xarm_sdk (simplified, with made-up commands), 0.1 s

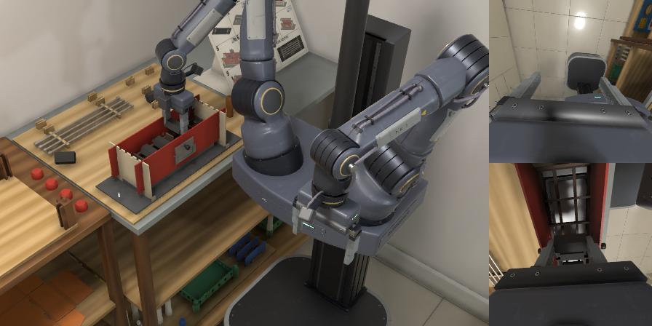R 169 -404 132, -1 0 -100, 1 100 0, 54. L 386 222 276, 0 0 -100, 0 -100 0, 110. Base. Camera 1134 625 1178, -59 -48 -64, -64 77 2
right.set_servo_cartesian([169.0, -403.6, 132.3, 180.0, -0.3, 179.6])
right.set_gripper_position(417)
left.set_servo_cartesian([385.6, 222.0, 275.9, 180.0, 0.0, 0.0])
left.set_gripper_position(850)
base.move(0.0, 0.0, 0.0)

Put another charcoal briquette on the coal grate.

right.set_servo_cartesian([168.8, -404.1, 102.7, 180.1, -0.2, 179.6])
right.set_gripper_position(341)
left.set_servo_cartesian([386.2, 221.8, 275.7, 180.1, 0.1, 0.0])
